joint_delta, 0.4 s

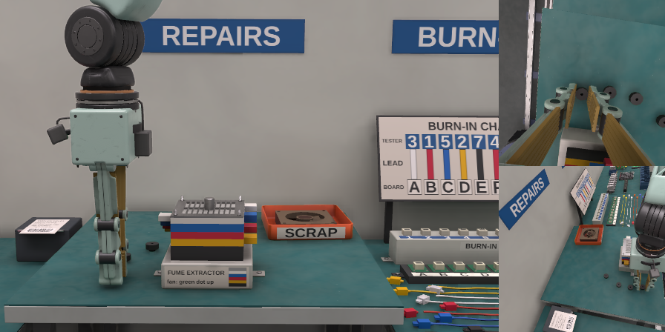R joints 20 55 92 0 32 -21, 828 -294 28, 0 0 -100, 1 -100 0, 22. Torso joints 163. Base. Camera 613 602 334, 1 -99 -17, -100 -1 0

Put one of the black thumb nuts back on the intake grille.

R500491501500507490497 B500500500
